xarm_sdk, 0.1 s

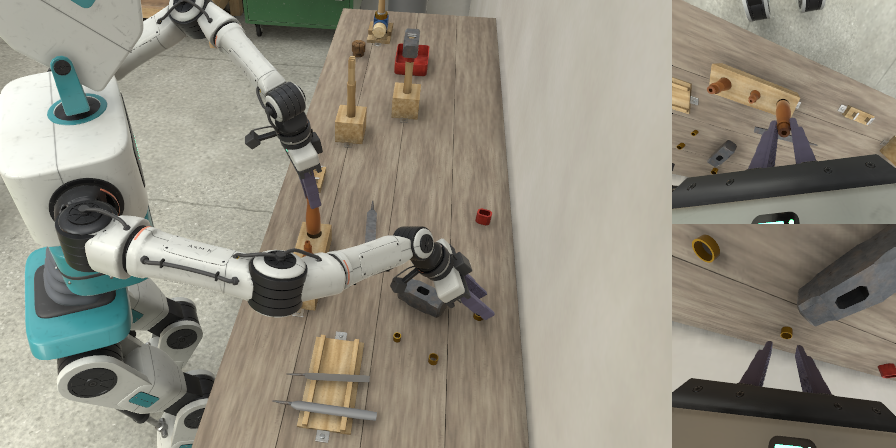R 739 -385 827, 62 -16 -77, 26 97 0, 43. L 479 -64 941, 17 0 -98, 0 100 0, 23. Base. Camera 175 -1013 1813, 26 68 -69, 93 -36 0
right.set_servo_cartesian([739.3, -385.2, 827.5, 179.9, 40.0, 165.0])
right.set_gripper_position(287)
left.set_servo_cartesian([479.0, -64.3, 940.6, -179.9, 10.0, -179.9])
left.set_gripper_position(152)
base.move(0.0, 0.0, 0.0)

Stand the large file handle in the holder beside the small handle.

right.set_servo_cartesian([739.4, -385.3, 827.4, 179.9, 40.0, 165.0])
left.set_servo_cartesian([480.6, -64.4, 923.0, -179.8, 10.1, -180.4])
left.set_gripper_position(108)
base.move(-0.2, -0.1, 0.0)
